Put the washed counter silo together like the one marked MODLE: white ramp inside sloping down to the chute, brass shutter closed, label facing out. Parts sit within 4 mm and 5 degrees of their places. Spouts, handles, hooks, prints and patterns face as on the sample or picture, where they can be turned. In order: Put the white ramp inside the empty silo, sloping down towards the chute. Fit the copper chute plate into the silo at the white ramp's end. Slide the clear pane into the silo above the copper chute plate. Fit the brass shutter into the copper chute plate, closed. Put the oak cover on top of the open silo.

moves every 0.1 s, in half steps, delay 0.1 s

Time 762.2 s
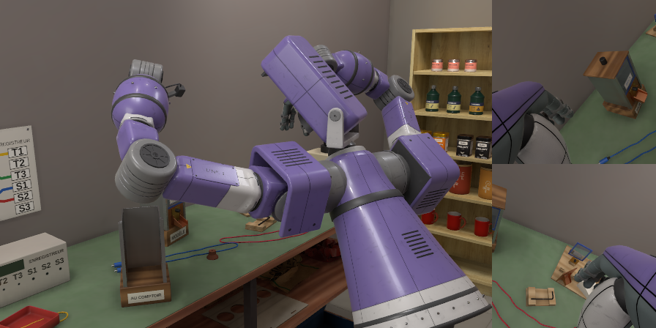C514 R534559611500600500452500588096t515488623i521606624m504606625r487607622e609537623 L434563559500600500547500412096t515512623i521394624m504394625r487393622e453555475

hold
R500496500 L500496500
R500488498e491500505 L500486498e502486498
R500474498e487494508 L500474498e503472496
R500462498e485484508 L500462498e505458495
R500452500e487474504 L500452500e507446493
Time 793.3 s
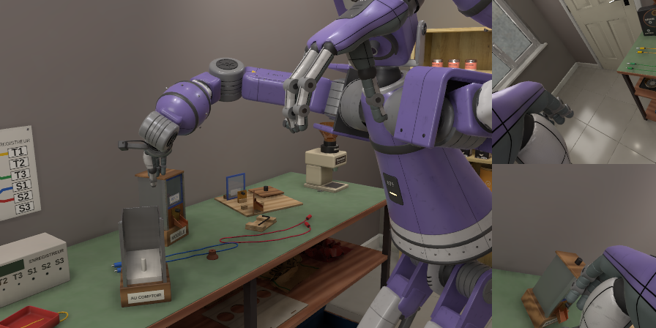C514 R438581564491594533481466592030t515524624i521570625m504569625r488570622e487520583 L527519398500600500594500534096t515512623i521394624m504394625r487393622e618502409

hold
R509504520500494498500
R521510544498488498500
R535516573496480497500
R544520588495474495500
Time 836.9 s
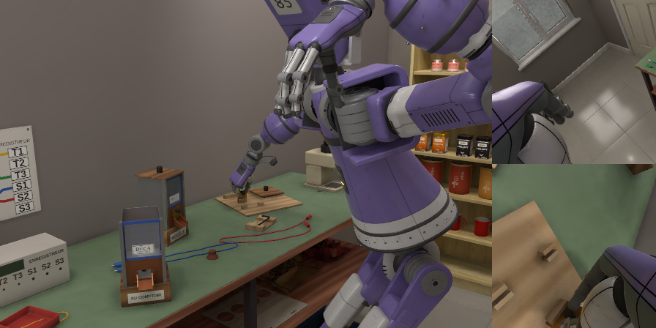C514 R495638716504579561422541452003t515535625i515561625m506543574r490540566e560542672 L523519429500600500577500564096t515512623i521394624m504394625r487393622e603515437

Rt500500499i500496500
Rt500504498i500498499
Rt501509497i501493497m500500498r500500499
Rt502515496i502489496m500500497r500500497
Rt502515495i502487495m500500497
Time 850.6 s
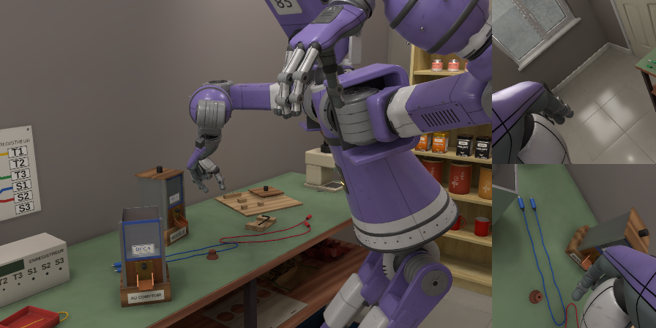C514 R477592578542590513423528557029t515516625i515577625m507544574r490540566e480536632 L523519429500600500577500564096t515512623i521394624m504394625r487393622e602515437

R526518610499528508500
R527518608499526508500
R528516612501528508500
R528516612501528508500
R528518612501528506500
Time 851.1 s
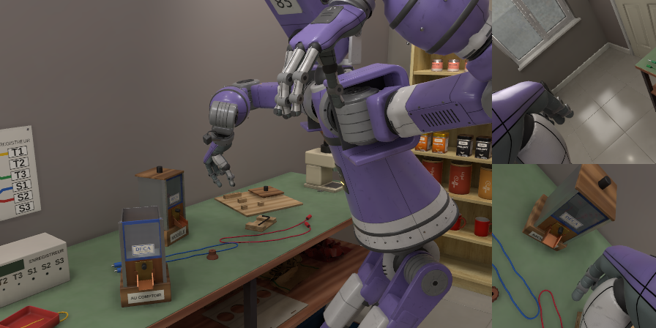C514 R483597606536593501437523574029t515516625i515577625m507544574r490540566e503538658 L523519429500600500577500564096t515512623i521394624m504394625r487393622e602515437

R527516608501526506500
R526516610501528508500
R526516610503528509500
R526518612505528509500
R527518608505526507500e599490512
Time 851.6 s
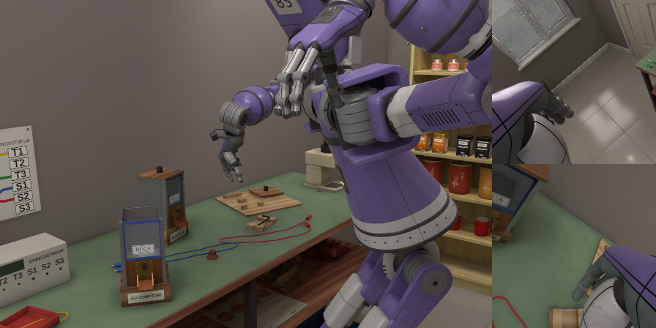C514 R490601634529595493457520588029t515516625i515577625m507544574r490540566e535536672 L523519429500600500577500564096t515512623i521394624m504394625r487393622e602515437

R528518610505528507500e595492504
R527516608505528507500e585492500
R527516606507526507500e568490495
R527518608507528507500e556492493
R527518608507528507500e544492493
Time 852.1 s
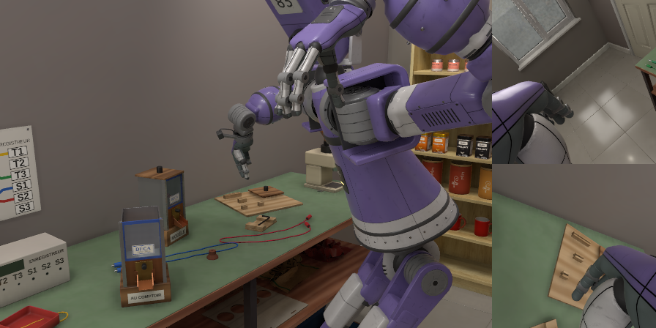C514 R497606662522597491478514597029t515516625i515577625m507544574r490540566e558533672 L523519429500600500577500564096t515512623i521394624m504394625r487393622e603515437

R527516608507528507500e534494493
R527516608507528507500e525498494
R527518608507526505500e521502495
R527516608507526507500
R527516608507528507500
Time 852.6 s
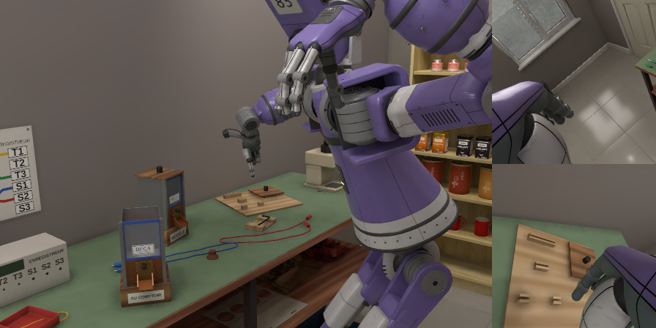C514 R504611690514599491502508600029t515516625i515577625m507544574r490540566e567532671 L523519429500600500577500564096t515512623i521394624m504394625r487393622e602515437

R527516606507528505500
R527518608509528506500
R525518606509526508500e481516505
R525518606507528507500
R525516608507528507500
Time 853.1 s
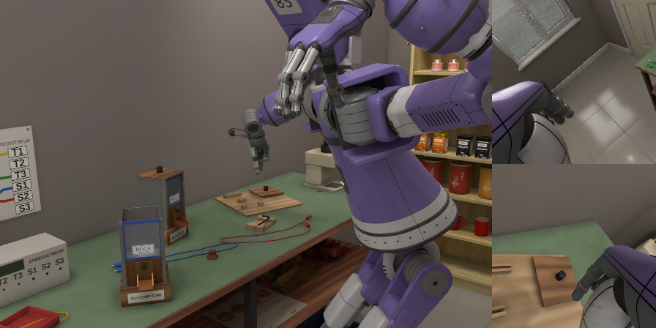C514 R511615718507600495527503596029t515516625i515577625m507544574r490540566e565533671 L523519429500600500577500564096t515512623i521394624m504394625r487393622e603515437

R523524603507526505500
R521532591507524505500
R516544574505518505500
R510556552504512503500
R501554529504506501500
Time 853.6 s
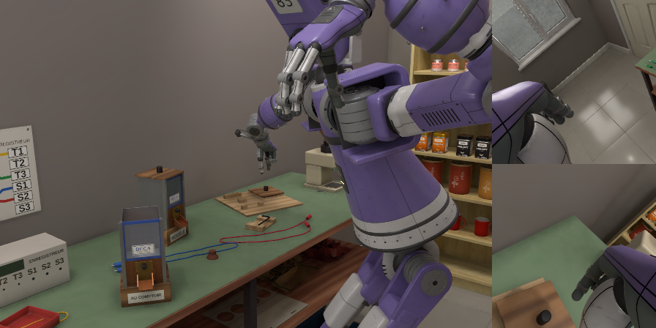C514 R517623743501600498547501588029t515516625i515577625m507544574r490540566e550537673 L523519429500600500577500564096t515512623i521394624m504394625r487393622e603515437

R498544514504504501500
R500528502
hold
hold
hold
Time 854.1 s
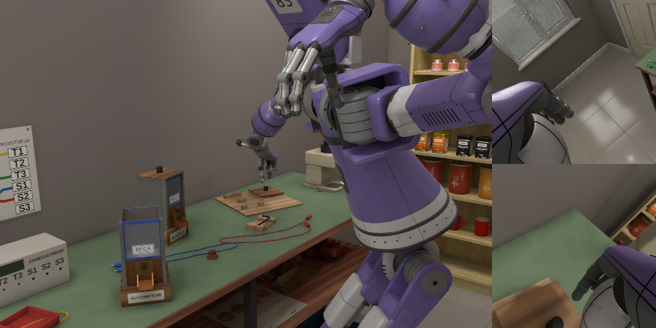C514 R518632747500600500550500586029t515516625i515577625m507544574r490540566e536541672 L523519429500600500577500564096t515512623i521394624m504394625r487393622e603515437

hold
hold
R498514500t500503500i500497500
R498530502t500505500i500495500
R498540502t500506500i500495500
R500540500t500505500i500495500
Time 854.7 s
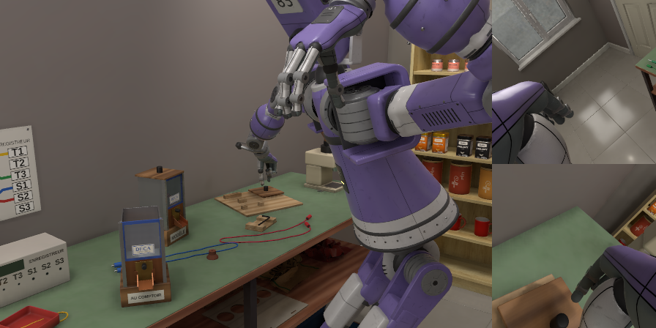C514 R518636747500600500550500586024t515520625i515573626m507544574r490540566e533543671 L523519429500600500577500564096t515512623i521394624m504394625r487393622e603515437

R500532500t500505500i500495500e488536488
R500522500t500505500i500495500
R502512500t500505500i500494500
R500504500500498500500t500505500i500494500
Rt500505500i500494500
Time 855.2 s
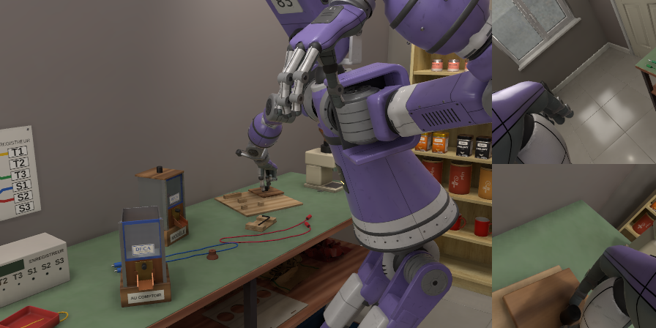C514 R518642747500600500550500587013t515527625i515566626m507544574r490540566e528551668 L523519429500600500577500564096t515512623i521394624m504394625r487393622e603515437

Rt500505500i501494500
Rt500505500i500498500
Rt500502499i500497499
Rt500508497i501492497m500500499r500500499
Rt501513496i502485495m500500497r500500497
R500494500t501516495i503483494
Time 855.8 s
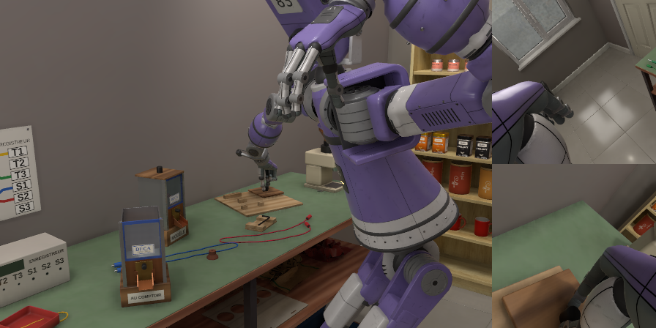C514 R518642747500600500550500587006t515531625i515561626m507544574r490540566e529550668 L523519429500600500577500564096t515512623i521394624m504394625r487393622e603515437

R500488500m500500497r500500497
R500478500t502516495i503485495m500500497r500500497
R500472500m500500497
R502464500i502485495m500500497r500500497
R500464500
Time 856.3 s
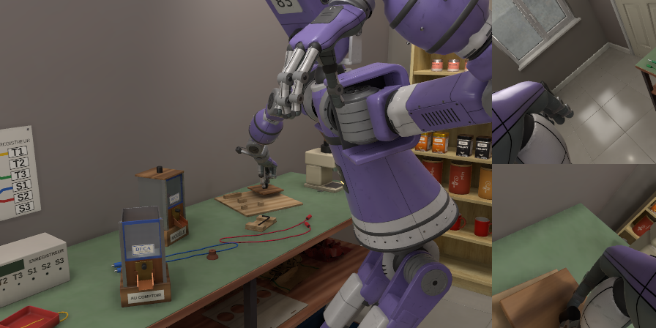C514 R518638747500600500550500587005t515532624i517560625m507544569r490540561e531546670 L523519429500600500577500564096t515512623i521394624m504394625r487393622e603515437

R500476500m500500497r500501497
hold
Rm500500497r500501498
hold
R499498496m500501497r500501498
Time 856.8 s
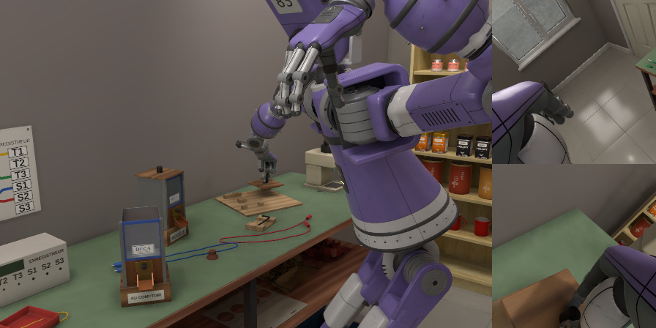C514 R518634747500600500550500587005t515532624i516560625m507544565r490541558e535542671 L523519429500600500577500564096t515512623i521394624m504394625r487393622e603515437

R493492479500494500500
R487482459500484500500
R474470435500474500500
R465460419500466500500
R461454408500462502500
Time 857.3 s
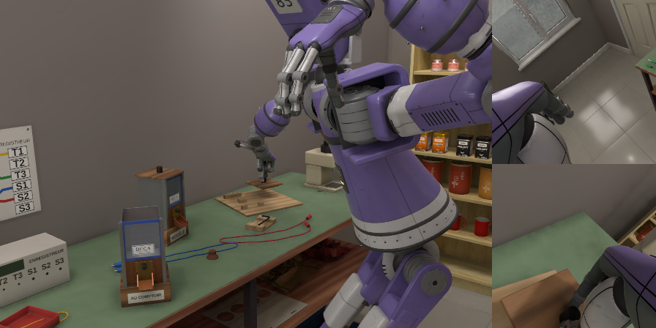C514 R515631739501600500541500591006t515532624i516560625m507545563r490542556e546536673 L523519429500600500577500564096t515512623i521394624m504394625r487393622e603515437

R461454406500460502500
R461456404500460500500
R460456400498460500500
R462458402498462500500
R462456402498460500500
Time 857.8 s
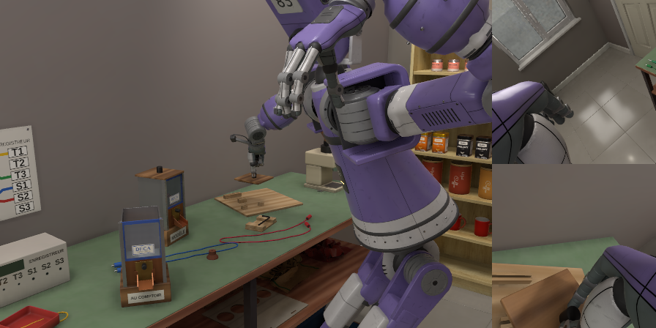C514 R504619715500600501507499600006t515532624i516560625m507545563r490542556e564529671 L523519429500600500577500564096t515512623i521394624m504394625r487393622e603515437

R464458403498460500500
R462458402498460500500
R462458402498460500500
R462458402500462500500
R462458402500460500500e504500499
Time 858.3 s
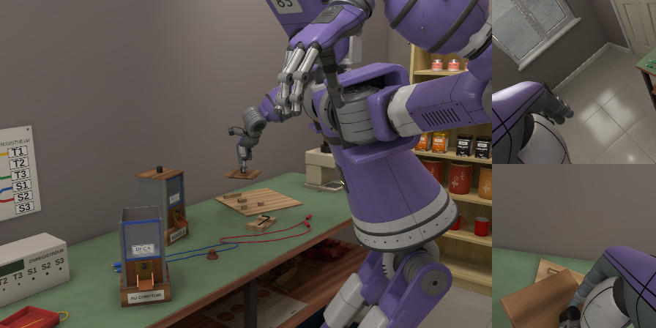C514 R494607690499600501472499596006t515532624i516560625m507545563r490542556e569525670 L523519429500600500577500564096t515512623i521394624m504394625r487393622e603515437

R460456402498460500500
R461458404498462500500
R460458402498460500500
R462462402500460500500
R462462400500460500500
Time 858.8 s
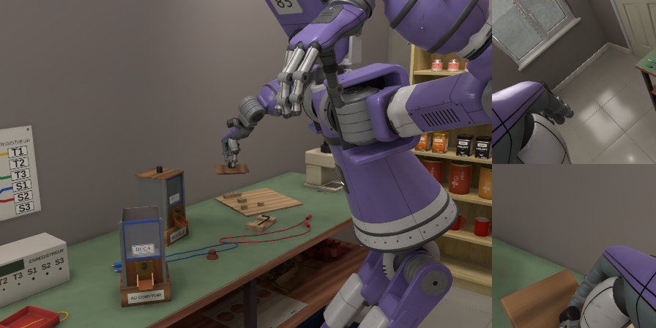C514 R484596665499600500440499580006t515532624i516560625m507545563r490542556e567525670 L523519429500600500577500564096t515512623i521394624m504394625r487393622e602515437

R460466400498462500500
R460470402498462500500
R458474398500460500500
R457478395500460502500
R456482397498460500500
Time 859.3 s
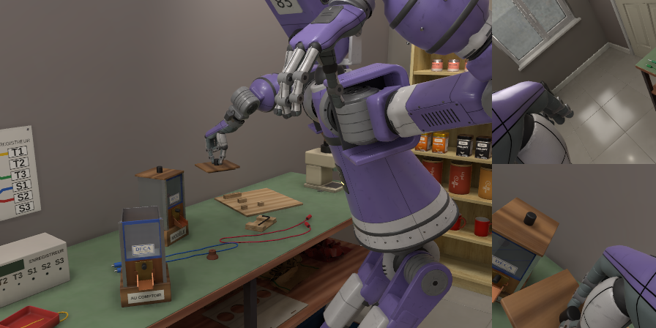C514 R473588639499600501416499554006t515532624i516560625m507545563r490542556e553528673 L523519429500600500577500564096t515512623i521394624m504394625r487393622e602515437

R458484398498460500500
R459488394498460500500
R459490396500462502500
R457490395500462502500e403522474
R458492398500462500500e404514466
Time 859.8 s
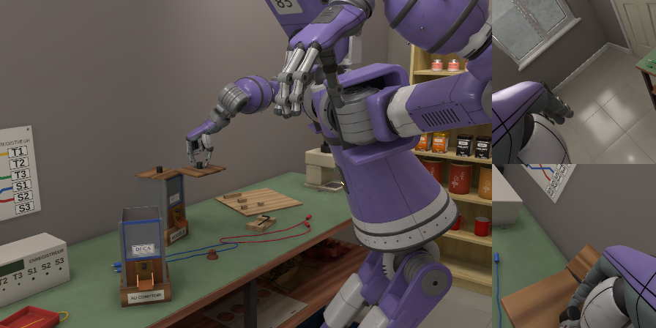C514 R462584612499600500402499522006t515532624i516560625m507545563r490542556e529536670 L523519429500600500577500564096t515512623i521394624m504394625r487393622e602515437

R458492398498460500500
R459494396498460500500
R459490396498462502500
R459492396500462502500
R459492396500462502500e425504439
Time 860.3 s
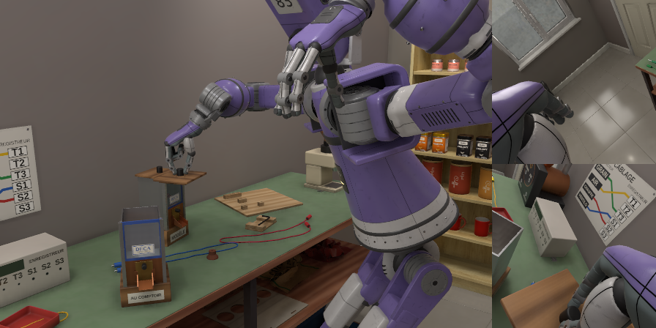C514 R451582585499600499401499487006t515532624i516560625m507545563r490542556e505540659 L523519429500600500577500564096t515512623i521394624m504394625r487393622e603515437

R459492396500460500500
R458490398498460500500
R459492396498462502500
R459494396498462502500
R461500404500464502500
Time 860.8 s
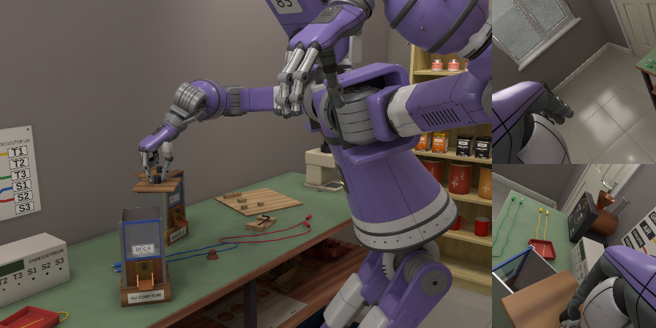C514 R440580558500600498412499453006t515532624i516560625m507545563r490542556e487541641 L523519429500600500577500564096t515512623i521394624m504394625r487393622e603515437

R468516424500472502500e467506440
R479536446498480502500t503516495r500501500e481512458
R488540474498490500500
R495536493
R500518502
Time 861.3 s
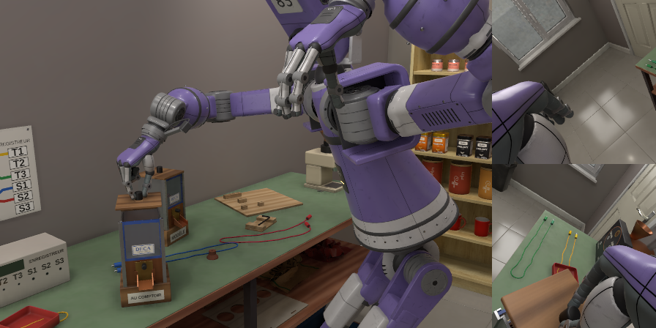C514 R433586540500600498425499434006t516532624i516560626m507545563r490543556e479544627 L523519428500600500577500564096t515512623i521394624m504394625r487393622e603515437

hold
hold
R500500500
R500500500500498500500
R502498498504496503500
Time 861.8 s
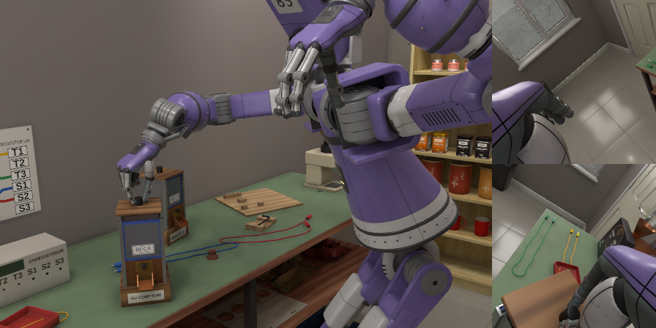C514 R433588540500600498424498435006t516532624i516560625m507545563r490543556e479545627 L523519429500600500577500564096t515512623i521394624m504394625r487393622e603515437

R506496499505492505500
R506500499
R502506500
R500510500
R500510500
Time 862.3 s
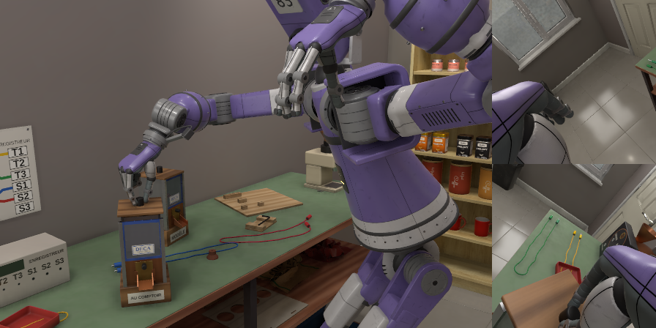C514 R434589540498600500427498431006t516532624i516560625m507545563r490543556e479545627 L523519429500600500577500564096t515512623i521394624m504394625r487393622e603515437

R500510500
R500508500
R500508500
R500506500
hold
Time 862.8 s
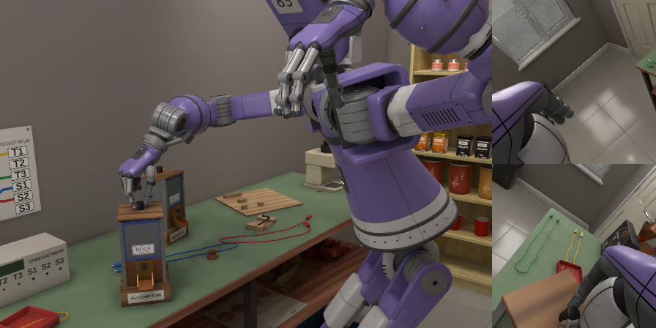C514 R434591540498600500427499431006t516532624i516560625m507545563r490543556e479547627 L523519429500600500577500564096t515512623i521394624m504394625r487393622e603515437

R500500500
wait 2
R500500500t500508498i501492498
Rt499500500i500499500
Rt500499500i500501500
Rt500498500i500501500
Rt501498500i500502500
Rt501498500i500503500
Rt500493500i500509500m500499504r500498504
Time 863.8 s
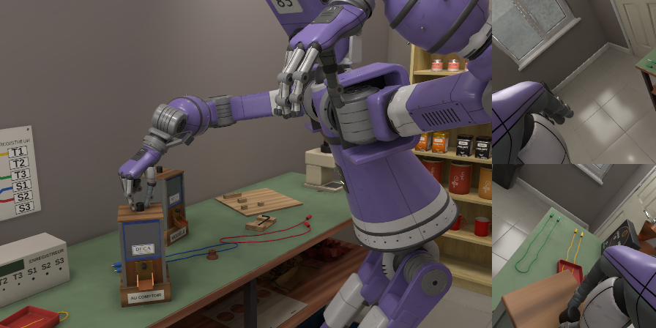C514 R434592540498600500427498431010t516529625i515563626m507545563r490543556e479547627 L523519429500600500577500564096t515512623i521394624m504394625r487393622e603515437

Rt499488500i499513500r500497506
Rt499484500i500516500m500499508r500497507
Rt499482500i500517500m499499507r500499506
Rt500482500i500518500m499500506r500500504
Rt500482500i500518500
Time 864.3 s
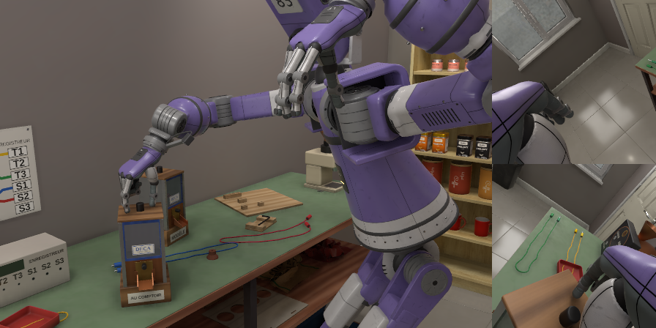C514 R434592540498600500427498431040t515509625i515584626m506543571r490540564e479547627 L523519429500600500577500564096t515512623i521394624m504394625r487393622e603515437

Rt500485499i500516498m500500502r500500501
Rt500487498i500512497r500500501
hold
hold
hold
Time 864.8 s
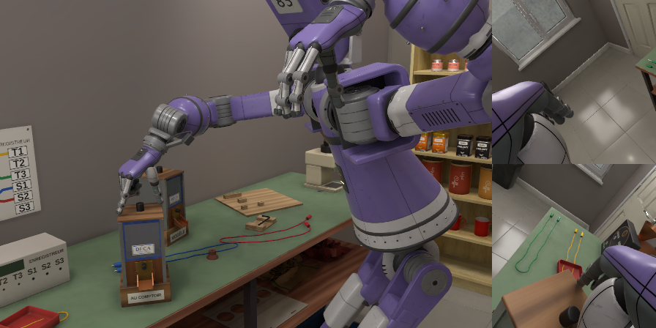C514 R434592540498600500427498431071t515488623i515603624m506543574r490540566e479547627 L523519429500600500577500564096t515512623i521394624m504394625r487393622e603515437

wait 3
R500490500
R500472500
R508452503
R521436510
R541438521
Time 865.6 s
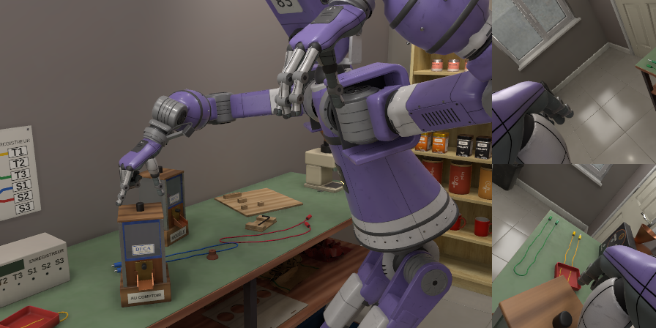C514 R435585540498600500427498432071t515488623i515604624m506543574r490540566e479545627 L523519429500600500577500564096t515512623i521394624m504394625r487393622e603515437

R566456531e519474544
R581476540e528482551
R586484541e532488554
R579486537e531490548
R566492531
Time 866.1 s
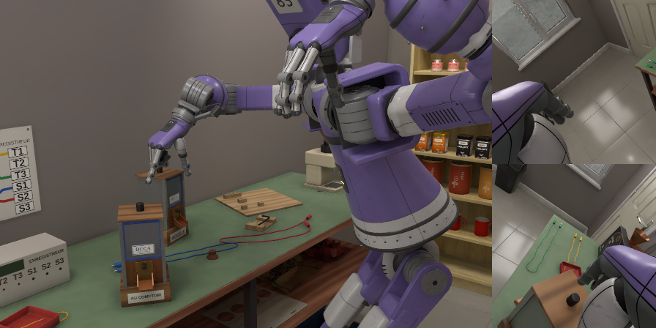C514 R453576549497600500427498432071t515488623i515604624m506543574r490540566e485539638 L523519429500600500577500564096t515512623i521394624m504394625r487393622e603515437

R551492525
R537494518
R523496510
hold
hold
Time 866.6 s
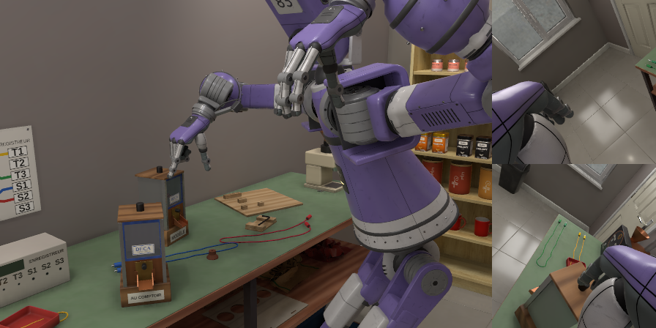C514 R463574554497600500427498432071t515488623i515604624m506543574r490540566e490538645 L523519429500600500577500564096t515512623i521394624m504394625r487393622e602515437

hold
hold
hold
hold
hold
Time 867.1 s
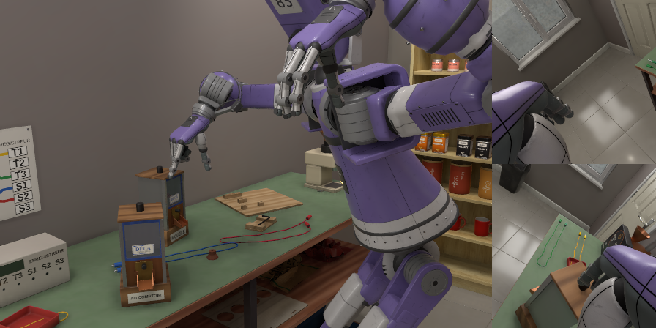C514 R463574554498600500427498431071t515488623i515604624m506543574r490540566e490538645 L523519429500600500577500564096t515512623i521394624m504394625r487393622e602515437

hold
hold
hold
hold
hold
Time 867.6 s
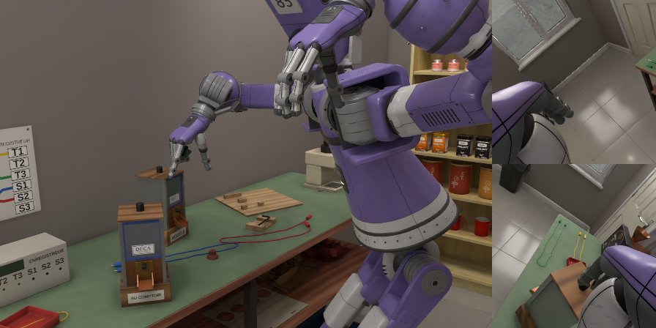C514 R463574554498600500427498431071t515488623i515604624m506543574r490540566e490538645 L523519429500600500577500564096t515512623i521394624m504394625r487393622e602515437

done
